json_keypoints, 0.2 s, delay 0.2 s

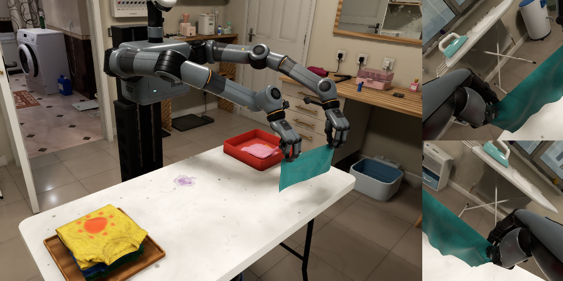R 715 55 205, 1 1 -100, 98 -21 1, 0, tips 18 44 121, 25 60 124, 6 58 124, -14 43 56. L 781 269 208, 1 -3 -100, -92 40 -2, 0, tips 17 -43 122, 24 -57 125, 6 -56 123, -14 -43 57. Base. Camera 1188 -869 735, -61 67 -43, 73 69 4
{"right": {"points": [713.6, 53.9, 325.3, 705.6, 57.1, 205.2, 725.1, 52.9, 205.4], "thumb": [17.8, 43.9, 120.7], "index": [24.7, 60.1, 124.2], "middle": [5.6, 58.4, 123.8], "ring": [-13.6, 43.1, 56.5]}, "left": {"points": [779.6, 271.7, 327.5, 771.7, 272.6, 207.4, 790.1, 264.5, 207.8], "thumb": [16.5, -43.2, 121.6], "index": [24.4, -57.5, 124.8], "middle": [5.6, -56.1, 123.5], "ring": [-13.6, -42.9, 56.7]}, "base": [0.0, 0.0, 0.000]}

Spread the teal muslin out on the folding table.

{"right": {"points": [711.3, 27.9, 321.8, 703.2, 30.9, 201.7, 722.8, 27.1, 201.9], "thumb": [18.9, 54.3, 116.4], "index": [23.7, 51.3, 121.3], "middle": [5.6, 51.9, 120.6], "ring": [-13.5, 43.2, 56.5]}, "left": {"points": [771.3, 248.8, 324.1, 763.0, 248.4, 204.0, 781.4, 240.6, 204.4], "thumb": [18.6, -56.5, 116.0], "index": [23.5, -48.1, 121.3], "middle": [5.6, -49.1, 120.1], "ring": [-13.4, -42.2, 56.5]}}
